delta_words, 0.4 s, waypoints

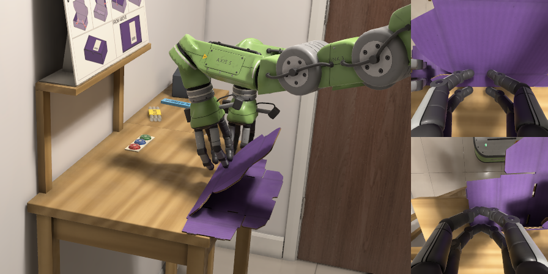R 125 662 1598, -1 100 0, -27 0 -96, 0, tips 19 -4 145, 18 5 145, -18 7 145, -18 -2 145. L 70 622 1456, 32 94 -11, -27 -2 -96, 22, tips 18 21 147, 18 -17 146, -18 -20 147, -18 20 146. Base. Camera 1498, 2 36 93, 100 -6 0

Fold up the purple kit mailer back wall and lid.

R right 3 down 18 near 3 tipaway 0t499526484i500464475m500464476r500535474 L left 1 down 2 away 2 tipaway 1 open 4t500499499i500495501m500500500r500501501 B500500500
